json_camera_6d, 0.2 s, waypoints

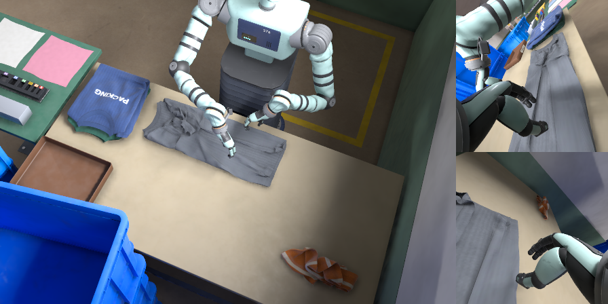R -1 -10 1990, -5 46 89, 52 77 -37, 39, tips 13 13 104, 18 65 105, 3 65 105. L 113 -117 2054, -7 49 87, 96 -21 20, 40, tips 13 -13 104, 18 -66 106, 4 -65 106. Base. Camera 2671, 5 -47 -88
{"right": {"position": [-0.001, -0.010, 1.990], "rotation": [0.851, -0.446, 0.279, 0.523, 0.767, -0.371], "gripper": 0.039, "thumb": [0.013, 0.013, 0.104], "index": [0.018, 0.065, 0.105], "middle": [0.003, 0.065, 0.105]}, "left": {"position": [0.113, -0.117, 2.054], "rotation": [-0.280, -0.844, 0.457, 0.957, -0.209, 0.201], "gripper": 0.040, "thumb": [0.013, -0.013, 0.104], "index": [0.018, -0.066, 0.106], "middle": [0.004, -0.065, 0.106]}, "base": [0.000, 0.000, 0.000]}

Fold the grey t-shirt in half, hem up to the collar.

{"right": {"position": [0.020, 0.005, 1.983], "rotation": [0.813, -0.495, 0.306, 0.580, 0.732, -0.358], "gripper": 0.039, "thumb": [0.013, 0.013, 0.104], "index": [0.018, 0.065, 0.105], "middle": [0.003, 0.065, 0.105]}, "left": {"position": [0.109, -0.134, 2.061], "rotation": [-0.195, -0.864, 0.464, 0.979, -0.143, 0.146], "gripper": 0.040, "thumb": [0.013, -0.013, 0.104], "index": [0.018, -0.066, 0.106], "middle": [0.004, -0.065, 0.105]}, "base": [0.000, 0.000, 0.000]}
